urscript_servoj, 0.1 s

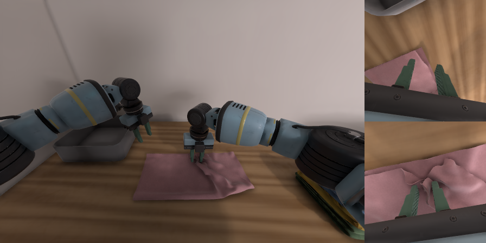R joints 129 13 -94 68 94 -87 53, 620 -61 785, 0 1 -100, 3 -100 -1, 26. L joints 130 24 -82 63 92 -93 95, 669 161 868, 6 -13 -99, 82 -56 12, 40. Torso joints 257. Base. Head 0 30. Camera 249 0 1182, 87 0 -50, 0 -100 0
servoj([2.2429, 0.2245, -1.6424, 1.1894, 1.6354, -1.5238, 0.9329]) # right
rq_move(194) # right
servoj([2.2713, 0.4119, -1.4285, 1.1053, 1.6098, -1.6217, 1.6643]) # left
rq_move(162) # left
set_torso([0.257])
set_base([0.000, 0.000, 0.0000])
set_head([-0.0003, 0.5232])

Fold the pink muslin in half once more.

servoj([2.2660, 0.2278, -1.6249, 1.1769, 1.6479, -1.5546, 0.9179]) # right
